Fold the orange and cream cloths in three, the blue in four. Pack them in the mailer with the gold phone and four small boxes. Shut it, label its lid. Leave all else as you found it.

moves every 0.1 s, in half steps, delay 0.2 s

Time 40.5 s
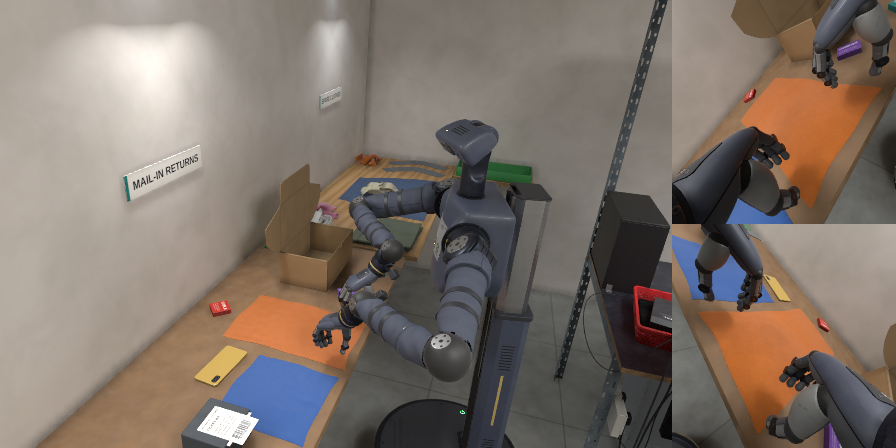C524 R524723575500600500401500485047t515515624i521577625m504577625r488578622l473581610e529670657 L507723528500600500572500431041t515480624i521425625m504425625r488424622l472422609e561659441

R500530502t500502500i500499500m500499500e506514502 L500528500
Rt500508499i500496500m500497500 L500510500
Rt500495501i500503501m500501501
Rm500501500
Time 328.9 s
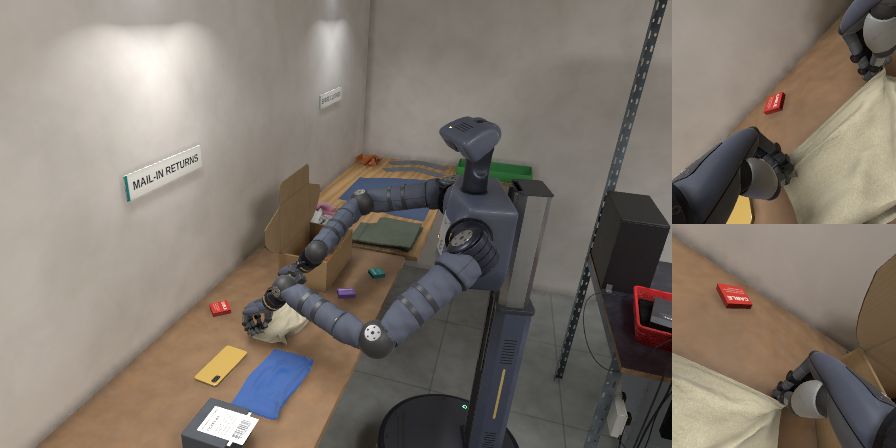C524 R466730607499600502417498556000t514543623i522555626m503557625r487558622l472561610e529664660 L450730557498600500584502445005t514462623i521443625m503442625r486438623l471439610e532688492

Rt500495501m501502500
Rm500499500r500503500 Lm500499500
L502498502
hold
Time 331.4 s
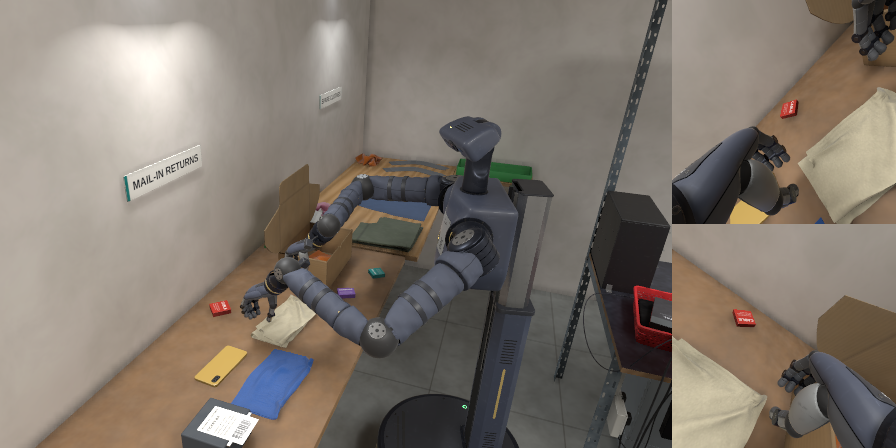C524 R474706604498600501409498541030t515524624i521570625m504569625r488570621l473572610e530652668 L453712549498600500584502445033t515477624i521429625m504429626r487429622l472427609e532681484

R530452491500482500500t500497500i500503500m500503500r500503500e506470518 L511470474
R526456491500482500500 L510472476
R516472494 L506482484
R506490498500496498500
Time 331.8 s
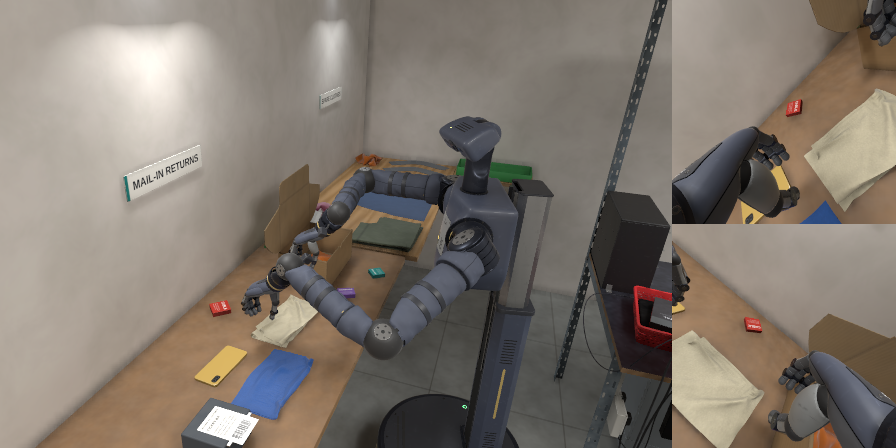C524 R481695602497600501404497526039t515520624i521574625m504574625r488575621l473576610e532645672 L456704543499600501584502445040t514481624i521426625m504426626r487426622l472424609e534677478

hold
hold
hold
hold
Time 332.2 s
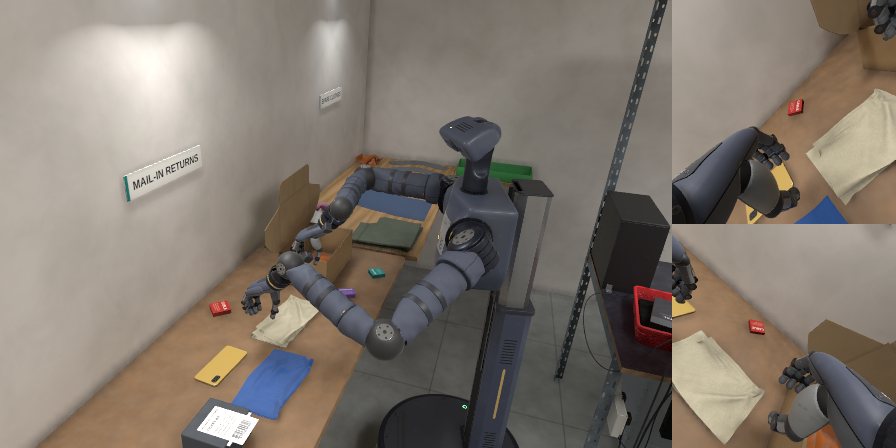C524 R482693602498600501403498524040t515519624i521575625m504574625r488575621l473576610e532645673 L456704542499600501584502445040t514481624i521426625m504426626r487426622l472423609e534677477

L506508488500516500500
L509516474500530500500i500499500m500499500r500499500
L511518466500534500500
L509518466500534502500
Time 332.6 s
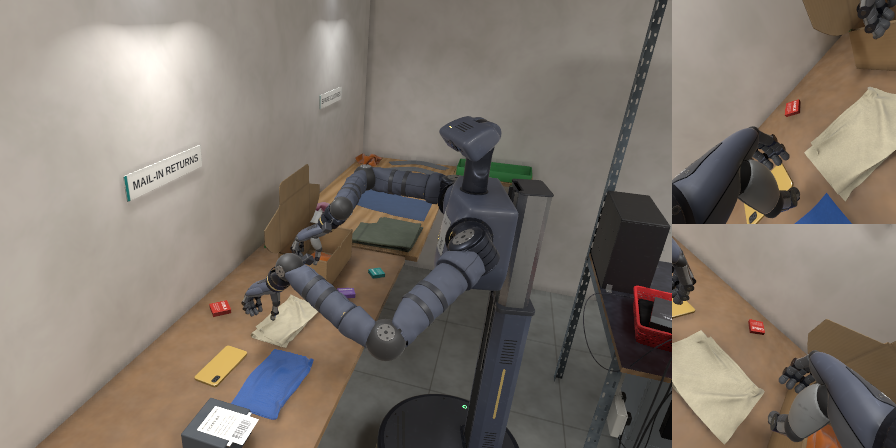C524 R482693602498600501403498524040t515519624i521575625m504574625r488575621l473576610e532645673 L457705540499600501577501436040t514481624i521426625m504426626r487425622l472423609e536677475

L511518468500534502500
L511518468500534500500l500499500
L511518470500534498500
L511518470500534500500
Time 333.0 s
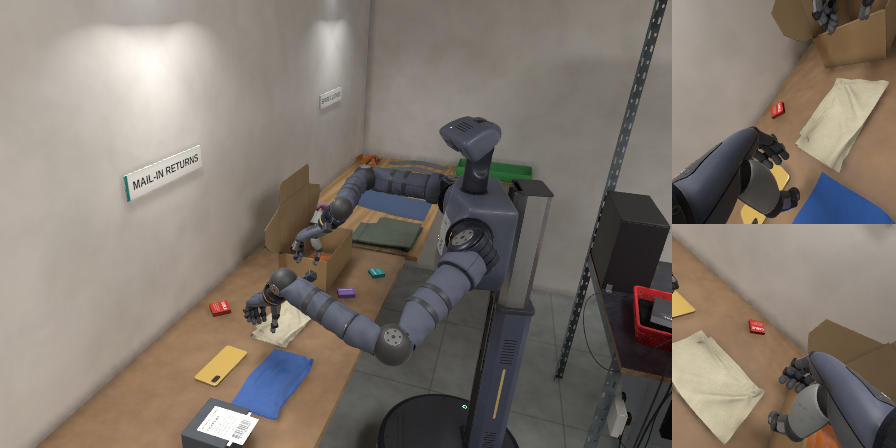C524 R482693602498600501403498524040t515519624i521575625m504574625r488575621l473576610e532645673 L459709533498600502561502421041t514481624i521425625m504425626r487425622l472423609e539677473

L509518468500534500500
L509518468500534500500t501501500i500499500m500499500r500499500
L511518468500534500500
L511518468500536500500
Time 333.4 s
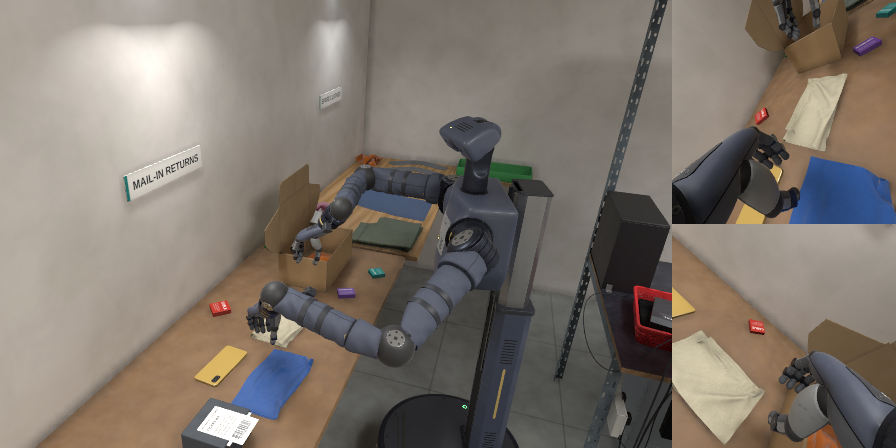C524 R482693602498600501403498525040t515519624i521575625m504574625r488575621l473576610e532645673 L461713525499600502536502407041t515481624i521425625m504425626r487425622l472423609e539677472

L511518470500536500500
L511518470500534500500l500499500
L509518470500534500500
L509518468498534500500
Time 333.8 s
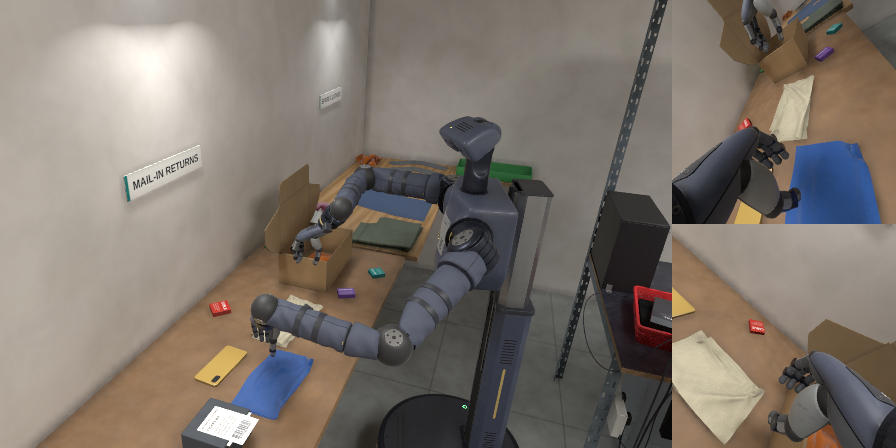C524 R482693602498600501403498525040t515519624i521575625m504574625r488575621l473576610e532645673 L464717519500600503510503401043t515482624i521424625m504424626r487424622l472422609e538677473

L511518468498534500500
L511518470500534500500t500501500r500499500
L509518470500534500500
L509518470500532500500
